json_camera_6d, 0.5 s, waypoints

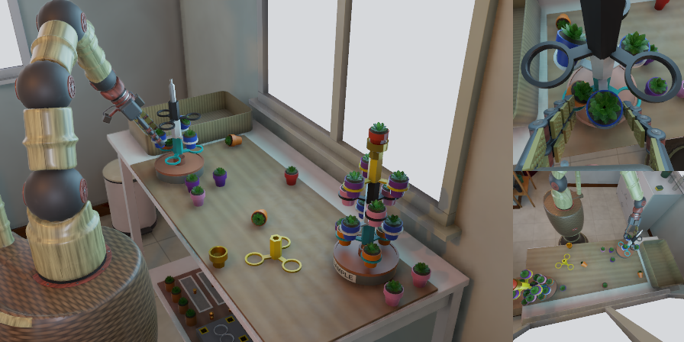R -341 -117 1869, 51 63 59, 39 45 -80, 72. Base. Camera 992, -2 -87 -50
{"arm": {"position": [-0.341, -0.117, 1.869], "rotation": [0.771, -0.636, 0.014, 0.387, 0.451, -0.804], "gripper": 0.072}, "base": [0.000, 0.000, 0.000]}

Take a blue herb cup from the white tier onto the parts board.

{"arm": {"position": [-0.344, -0.123, 1.879], "rotation": [0.771, -0.637, 0.013, 0.388, 0.453, -0.802], "gripper": 0.072}, "base": [0.000, 0.000, 0.000]}
